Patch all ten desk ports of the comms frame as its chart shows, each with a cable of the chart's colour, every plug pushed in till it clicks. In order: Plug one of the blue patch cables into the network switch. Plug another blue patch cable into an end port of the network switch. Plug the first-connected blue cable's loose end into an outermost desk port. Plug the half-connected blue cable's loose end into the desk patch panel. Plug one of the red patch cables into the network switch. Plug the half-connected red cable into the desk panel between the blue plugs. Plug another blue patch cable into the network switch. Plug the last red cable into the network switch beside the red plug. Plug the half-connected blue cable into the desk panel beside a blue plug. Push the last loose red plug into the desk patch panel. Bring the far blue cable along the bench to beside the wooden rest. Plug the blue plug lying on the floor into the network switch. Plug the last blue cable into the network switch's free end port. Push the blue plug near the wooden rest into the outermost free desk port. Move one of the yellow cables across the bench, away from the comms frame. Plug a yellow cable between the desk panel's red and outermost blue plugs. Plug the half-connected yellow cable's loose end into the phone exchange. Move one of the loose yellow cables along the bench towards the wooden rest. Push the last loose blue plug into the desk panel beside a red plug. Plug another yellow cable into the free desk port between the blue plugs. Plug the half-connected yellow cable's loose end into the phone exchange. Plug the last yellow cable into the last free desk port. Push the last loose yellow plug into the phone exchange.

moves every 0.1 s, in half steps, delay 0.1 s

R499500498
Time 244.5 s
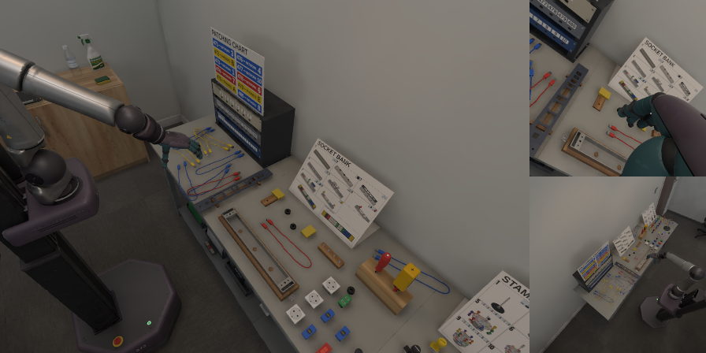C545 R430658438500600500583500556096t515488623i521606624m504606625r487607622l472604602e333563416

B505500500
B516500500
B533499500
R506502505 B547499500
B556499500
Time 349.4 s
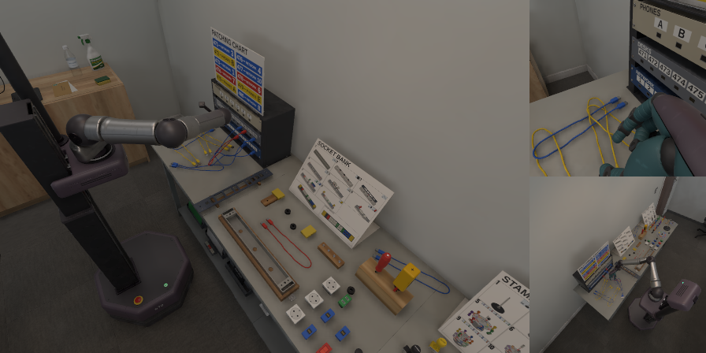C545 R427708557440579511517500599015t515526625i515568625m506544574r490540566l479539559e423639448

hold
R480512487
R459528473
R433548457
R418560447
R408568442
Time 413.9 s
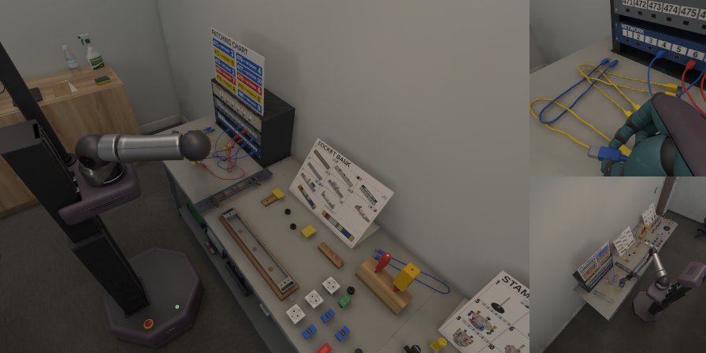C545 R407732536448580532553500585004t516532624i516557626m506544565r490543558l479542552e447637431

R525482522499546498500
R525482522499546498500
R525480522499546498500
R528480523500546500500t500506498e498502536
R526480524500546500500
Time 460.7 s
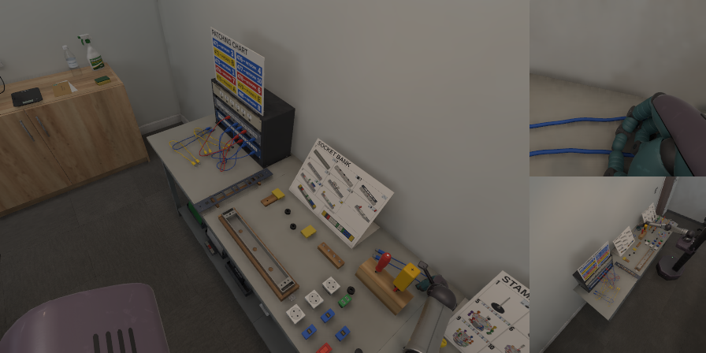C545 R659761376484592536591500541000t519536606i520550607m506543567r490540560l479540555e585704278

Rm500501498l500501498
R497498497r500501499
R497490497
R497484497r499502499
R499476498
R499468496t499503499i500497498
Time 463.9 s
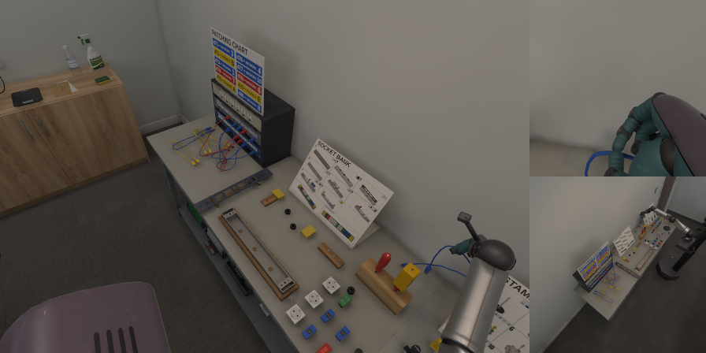C545 R656690373484592535591500541000t518536606i520550608m507544568r490541560l478541555e589669272

R498446499e499448502
R498434499e497438505
R499426496e496434507
R499430496e496436507
R499434496e497438505
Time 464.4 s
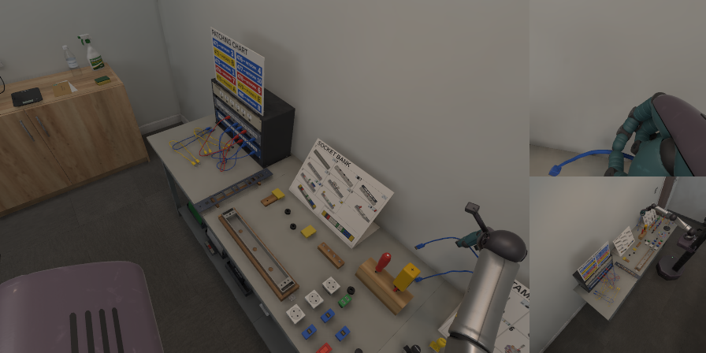C545 R656678373484592536591500541000t518536606i520550608m507544568r490541560l478541555e589659273

R498440499e497442505
R498440499e499442502
R498442499e499444502
R499442496e499442502
R499444496e501446502
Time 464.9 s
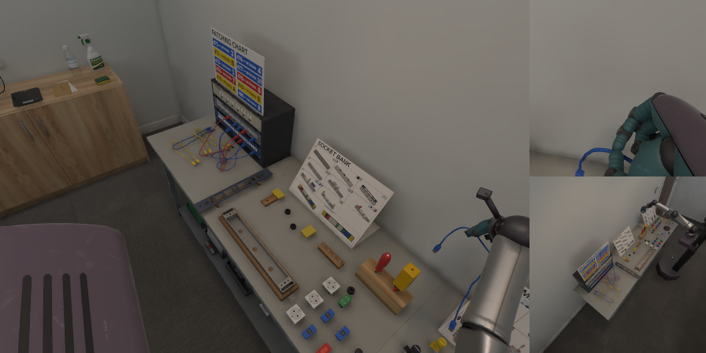C545 R656665373484592536591500541000t518536606i520550608m507544568r490541560l478541555e589646273

R499454496e501452498
R499470496e500472500
Re498488501
hold
R498498499
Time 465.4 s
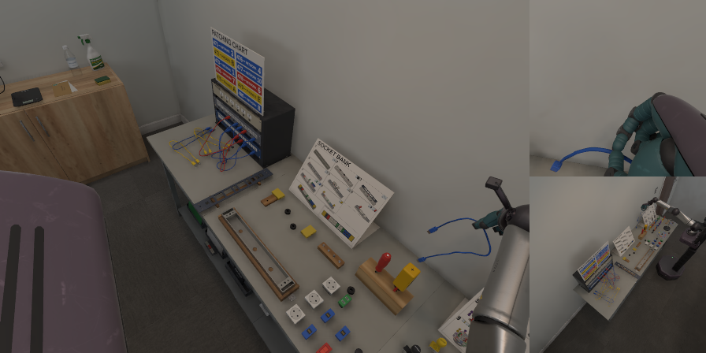C545 R656657373484592536591500541000t518536606i520550608m507544568r490541560l478541555e589637273

hold
hold
hold
hold
R499482488502500501500
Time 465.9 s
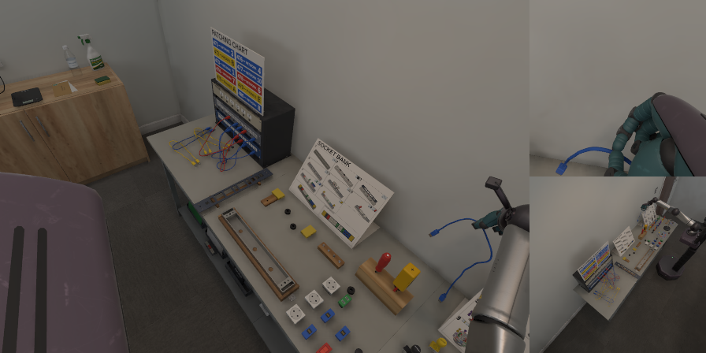C545 R656657373484592535591500541000t518536606i520550608m507544568r490541560l478541555e589637273

R501466477504500501500
R504442463509502502500
R502428451511502503500
R497416440514504504500
R486416431512504507500
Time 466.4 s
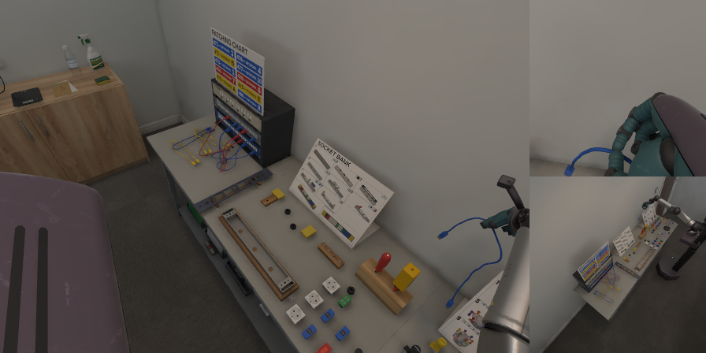C545 R657649369483590539592499540000t518536606i520550608m507544568r490541560l478541555e591635268

R469424424510504505500
R453436418507502504500
R436456417505502503500
R425470416
R418480418501502502500
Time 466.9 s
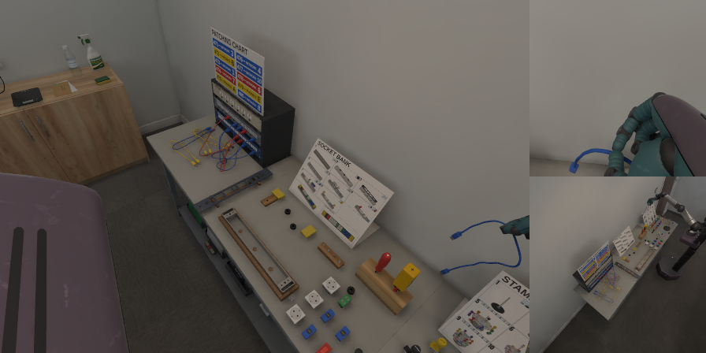C545 R650634353482587546593499537000t518536606i520550608m507544568r490541560l478541555e595632248

R418486418t500504499i501496498m500500499r500500499l501500499e501508404
R420490417500502500500t500504498m500500498e498514407
R426494411500502500500i501495497r500501498l500500498e494518408
R435498405t499504498i500495497m500500498
R444502400499502502500r500501498
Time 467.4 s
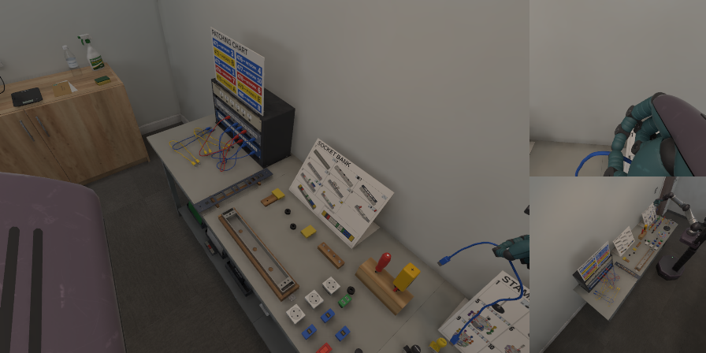C545 R633631335483586547594499535000t519536606i521550608m507544566r490542559l479541553e595634226

R453506395499502502500t499505498l500501499
R460510393499502502500
R466514391e469532407
R470516390501502502500e466540412
R472516391500504500500e464542419
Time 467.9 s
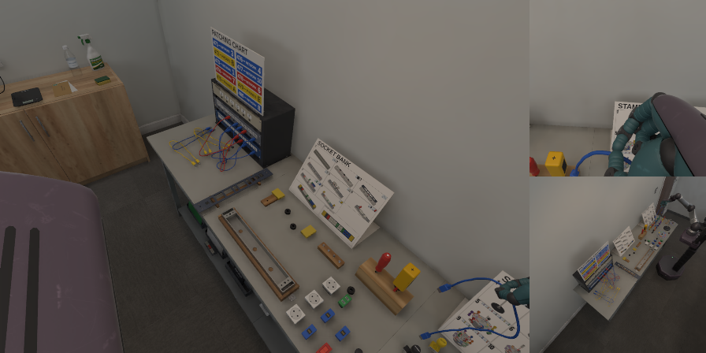C545 R623633311484586548594499533000t518536607i519550608m507544565r490543557l478542552e589640201

R474514395
R474512403498502501500
R477512413
R481510426
R484508438500502500500t500504498i501496497l501500501e460510447
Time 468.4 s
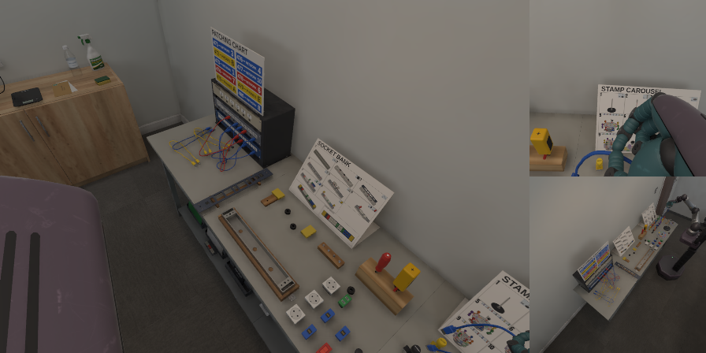C545 R618636291485586548595499531000t518536607i519550608m507544565r490543557l478542552e582647188

R485506450t500503498m500500501r500499502l501499502e461500453
R486504460m500500502e466492456
R489502476r500499502
Rm500500502l500500501
hold
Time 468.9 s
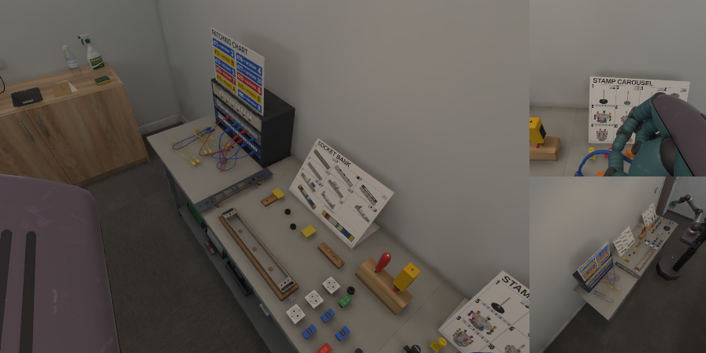C545 R616638280485586548595499530000t518536607i520550608m507544567r490542559l479541554e574648178

hold
hold
hold
hold
hold
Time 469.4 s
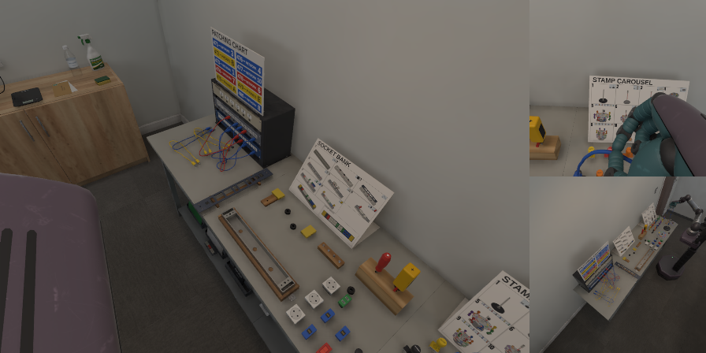C545 R616638280485586548595499530000t518536607i520550608m507544568r490541560l478541554e574648178

R497500503
hold
hold
hold
hold
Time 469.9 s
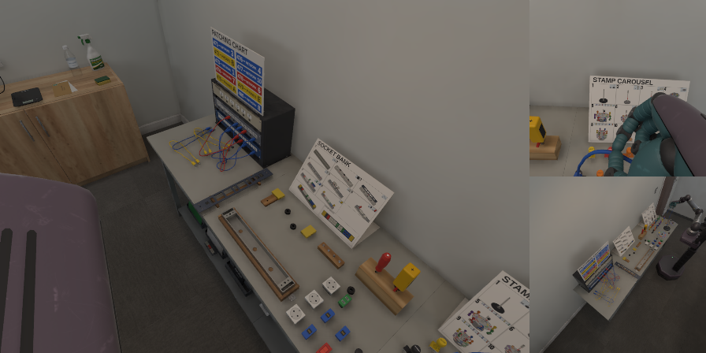C545 R616638281485586548595499530000t518536607i520550608m507544568r490541560l478541554e574648178

hold
hold
B500501500
B500504500
B500508500
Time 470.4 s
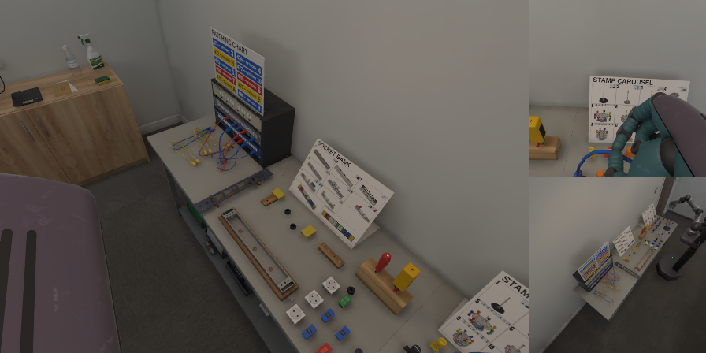C545 R616638281485586548595499530000t518536607i520550608m507544568r490541560l478541554e574648178

B499512500
B499517500
B499521500
B499525500
R496498501 B498528500
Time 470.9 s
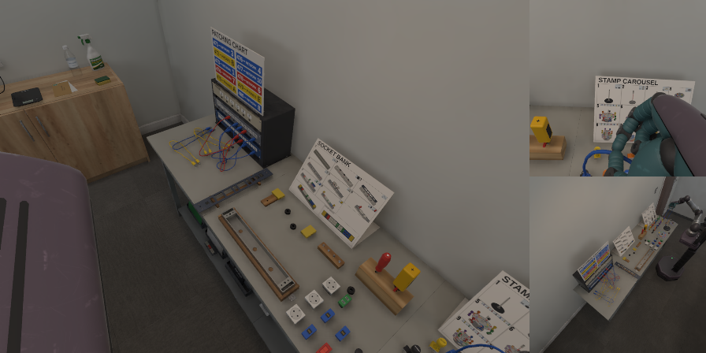C545 R612638286485586548595499530000t518536607i520550608m507544568r490541560l478541554e570648184

B498532500
B498536500
B498540500
B498544500
B498547500
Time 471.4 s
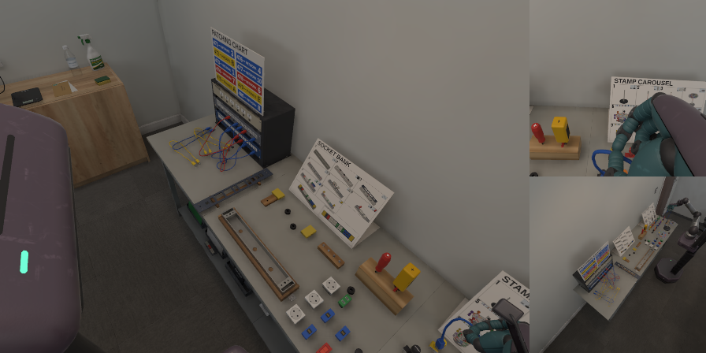C545 R601638299485586548595499530000t518536607i520550608m507544568r490541560l478541554e559648197

B497551500
B497554500
B497557500
B497559500
B497562500
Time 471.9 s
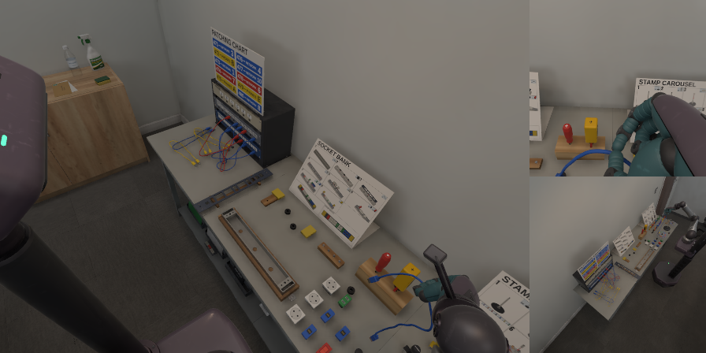C545 R585638321485586548595499530000t518536607i520550608m507544568r490541560l478541554e544648218

B497565500
B497568500
B496570500
B496572500
B496573500
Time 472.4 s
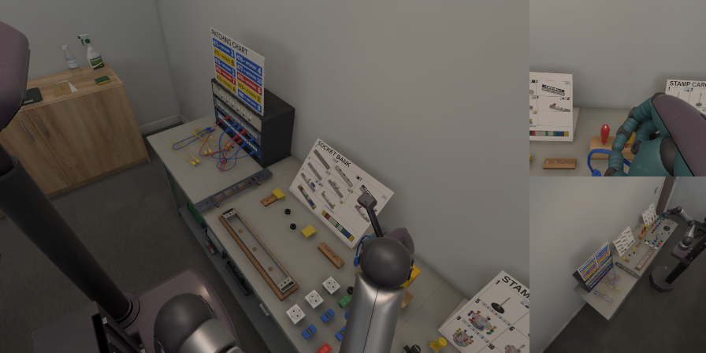C545 R565638348485586548595499530000t518536607i520550608m507544568r490541560l478541554e523648245

B496575500
B496576500
B496578500
B496579500
B496580500
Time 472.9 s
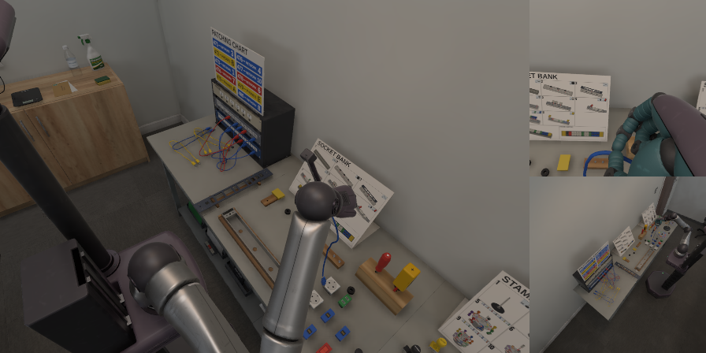C545 R542638378485586548595499530000t518536607i520550608m507544568r490541560l478541554e500648276

B496580500
B496581500
B496581500
B496581500
B496580500
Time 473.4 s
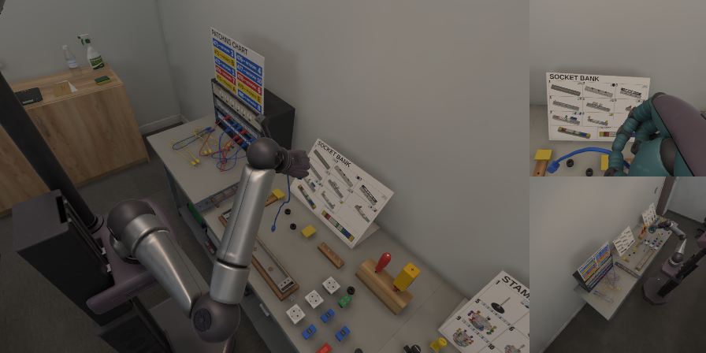C545 R517638411485586548595499530000t518536607i520550608m507544568r490541560l478541554e475648309

B496580500
B496580500
B496579500
B496577500
B496576500
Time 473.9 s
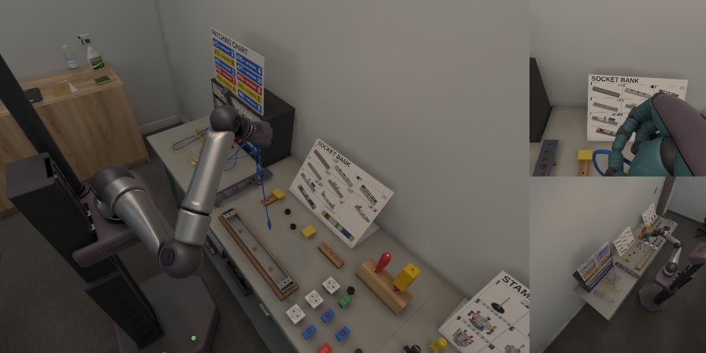C545 R493638444485586548595499530000t518536607i520550608m507544568r490541560l478541554e451648342

B496574500
B496573500
B497571500
B497569500
B497566500
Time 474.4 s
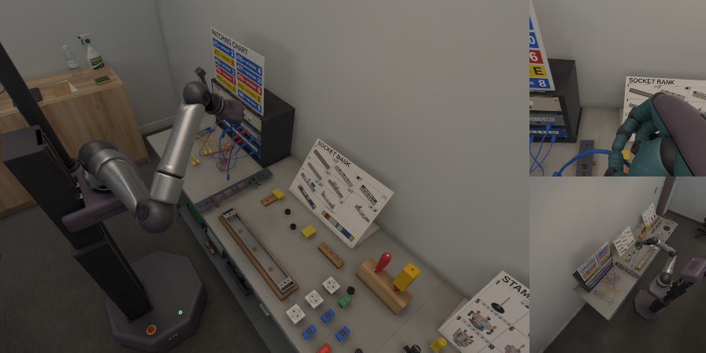C545 R470638475485586548595499530000t518536607i520550608m507544568r490541560l478541554e428648372

B496563500
B497561500
B497558500
B497556500
B497552500
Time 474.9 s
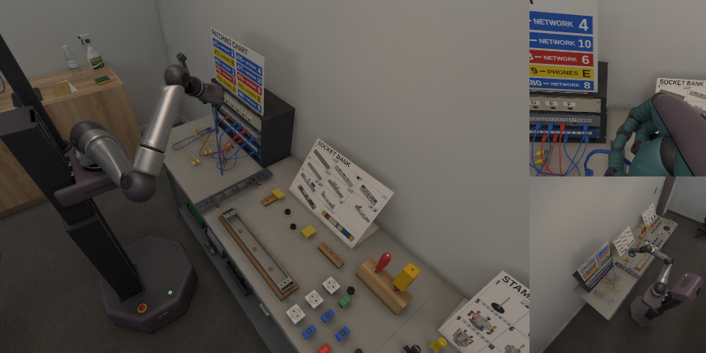C545 R450638501485586548595499530000t518536607i520550608m507544568r490541560l478541554e408648398

B498549499
B498545499
B498542500
B498538501
B498535500
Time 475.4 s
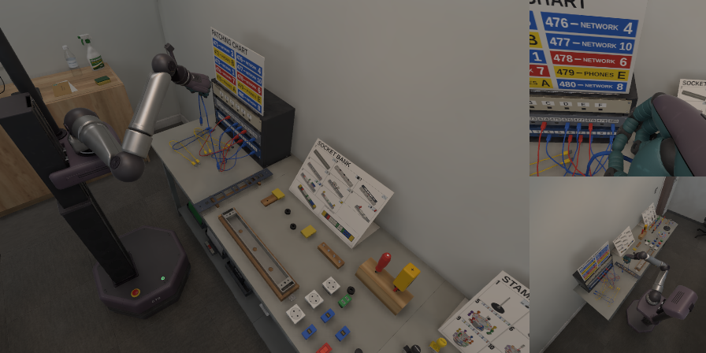C545 R436638520485586548595499530000t518536607i520550608m507544568r490541560l478541554e394648418

B498531500
B499527500
B499522500
B499518500
B499515500
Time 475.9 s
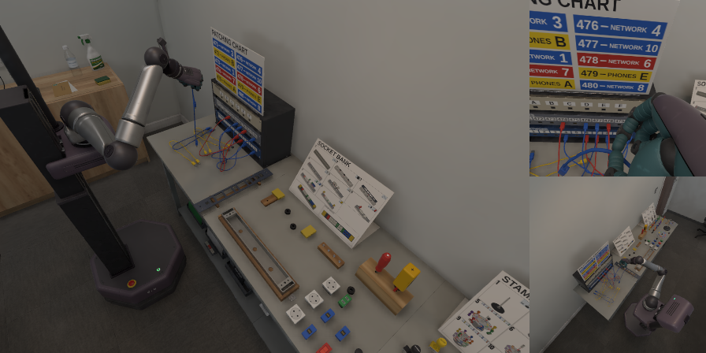C545 R426638534485586548595499530000t518536607i520550608m507544568r490541560l478541554e383648431

B500511500
B500506500
hold
hold
hold
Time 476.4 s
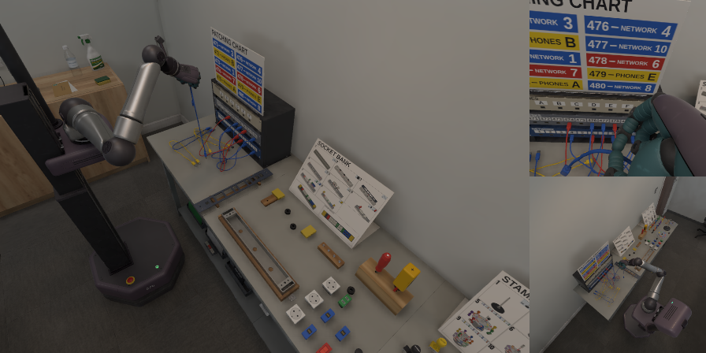C545 R424638537485586548595499530000t518536607i520550608m507544568r490541560l478541554e382648434

hold
hold
hold
hold
hold
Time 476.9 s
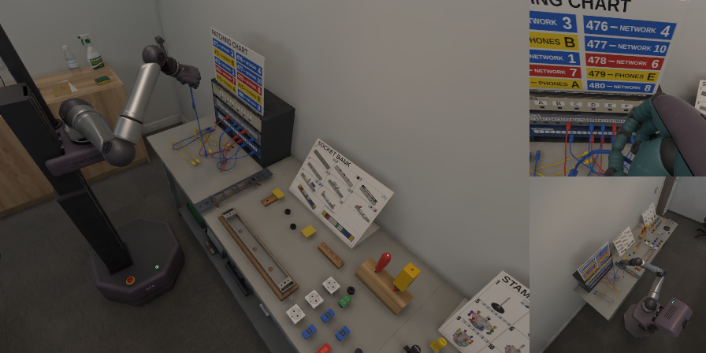C545 R424638536485586548595499530000t518536607i520550608m507544568r490541560l478541554e382648434

hold
hold
hold
hold
hold
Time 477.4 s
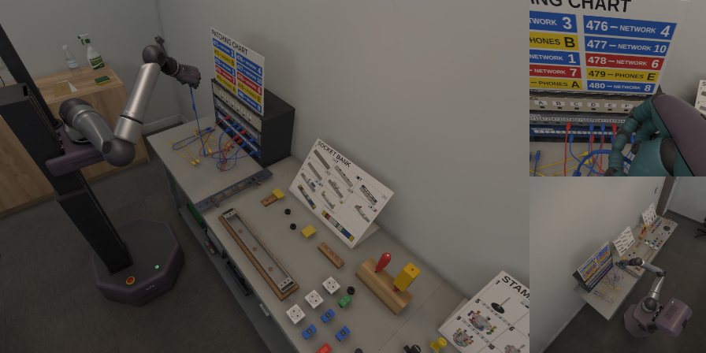C545 R424638536485586548595499530000t518536607i520550608m507544568r490541560l478541554e382648434

hold
hold
hold
hold
hold
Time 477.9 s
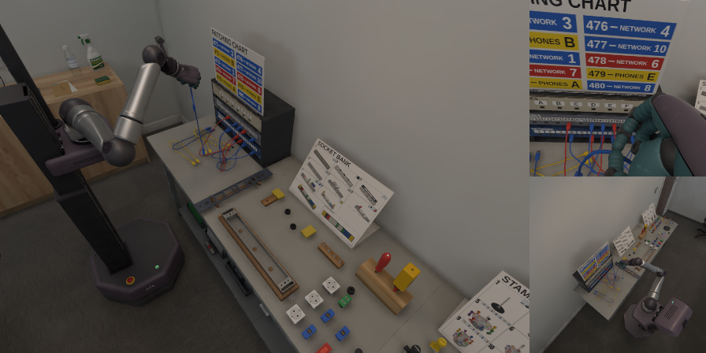C545 R424638536485586548595499530000t518536607i520550608m507544568r490541560l478541554e382648434

hold
hold
hold
hold
hold
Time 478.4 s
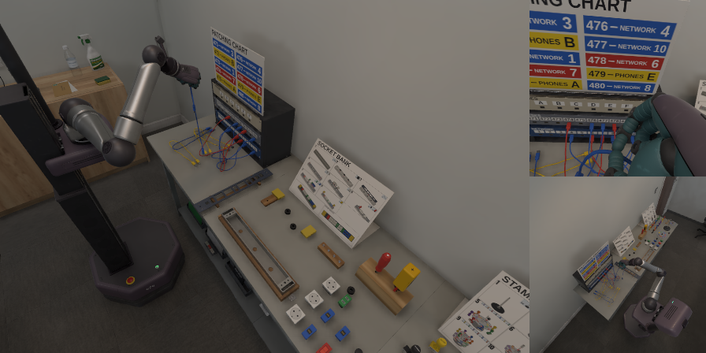C545 R424638536485586548595499530000t518536607i520550608m507544568r490541560l478541554e382648434

hold
hold
hold
hold
hold
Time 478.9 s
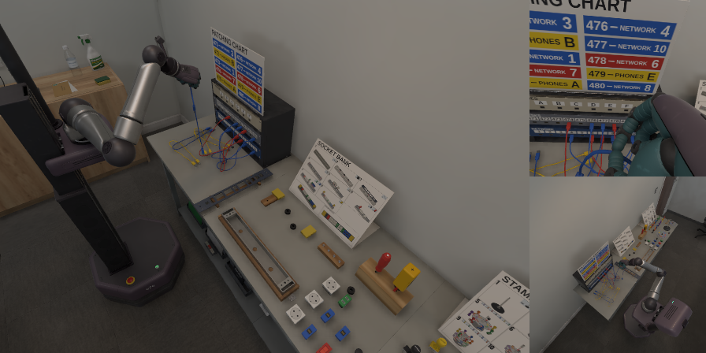C545 R424638536485586548595499530000t518536607i520550608m507544568r490541560l478541554e382648434

hold
hold
hold
hold
hold
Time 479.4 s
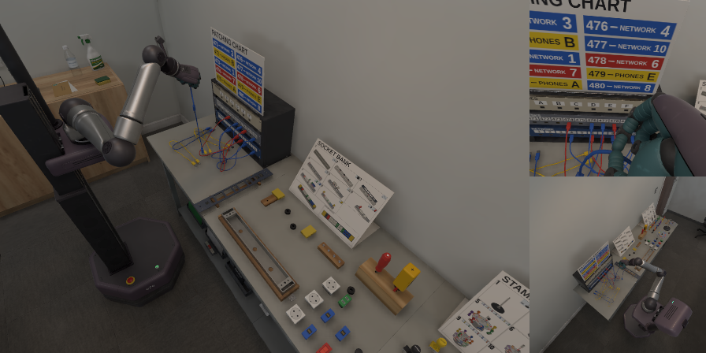C545 R424638536485586548595499530000t518536607i520550608m507544568r490541560l478541554e382648434

hold
hold
Re489478491
Re469448474
Re449416461
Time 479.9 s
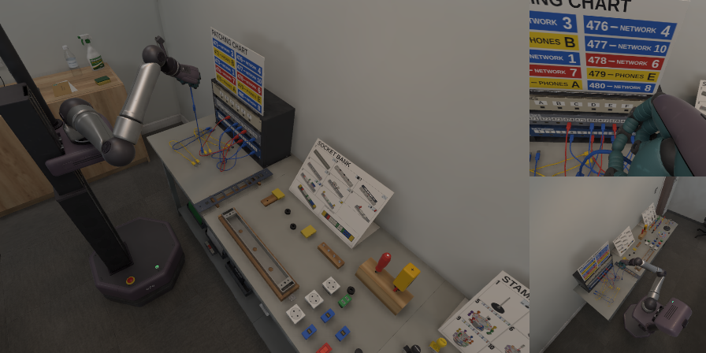C545 R424638536485586548595500530000t518536607i520550608m507544568r490541560l478541554e381647434

Re439400462
Re435396469
Re434394480
Rt500504498e434396488
Re435396498
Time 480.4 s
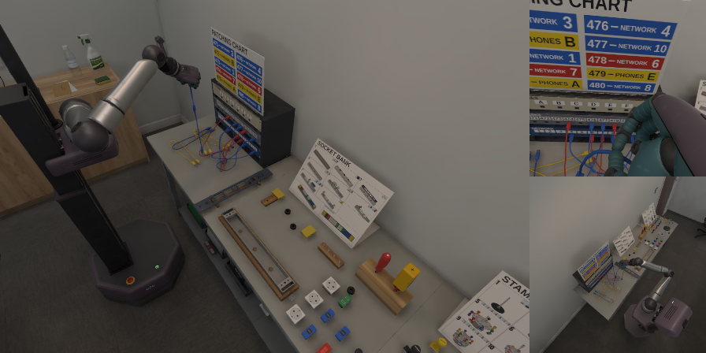C545 R424638536485587548595500530000t518536607i520550608m507544568r490541560l478541554e369627427

Re435400506
Re436402515
Re438408522
R496500501e445418526
R484506503500496500500e466458512
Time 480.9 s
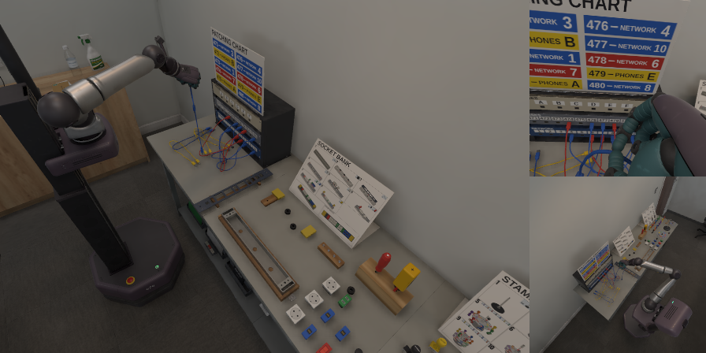C545 R424638536485586548595499530000t518536607i520550608m507544568r490541560l478541554e356605428

R466514506500494500500e480490497
R445526510500490500500e485510486
R429536514500490500500e478508483
R414544519500490500500e470502484
R406548519500492500500e463494488
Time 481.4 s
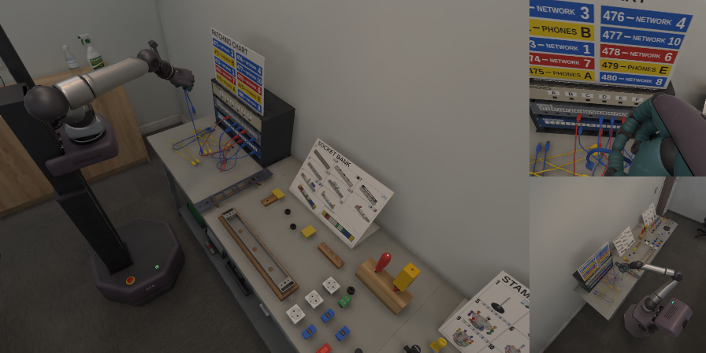C545 R414643538483587547594499535000t518536607i520550608m507544568r490541560l478541554e349601428

R402550520e457486494
R401550518e454478499
R404554520e461480501
R411560518e463474509
R432576511501504502500
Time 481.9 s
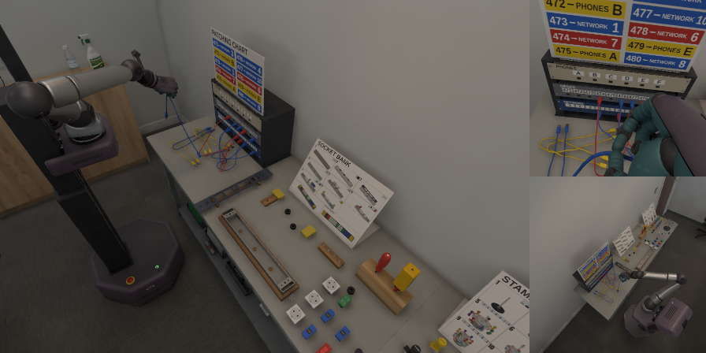C545 R394654542482587547593499538000t518536607i520550608m507544568r490541560l478541554e340597427

R458588500499510502500
R493588477498514501500e467428560
R524580455498514499500e475438557
R546566437498514499500t499503499e488464537
R558558429496512499500e506484521
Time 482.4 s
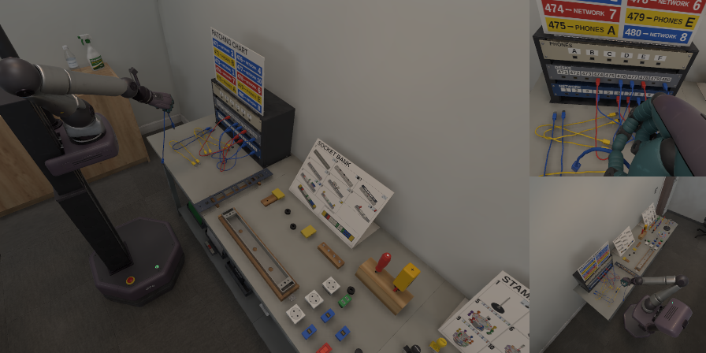C545 R390672539485587547595500531000t518536607i520550608m507544568r490541560l478541554e333585436

R564556433493510498500e523488522
R564562440493506498500t500504498e541484534
R559564453493502498500m500500499e555508511
R550562465493500498500t500505498i501495497r500501499l501500499e562544476
R548560471493498498500m500500498r500501498e565572450
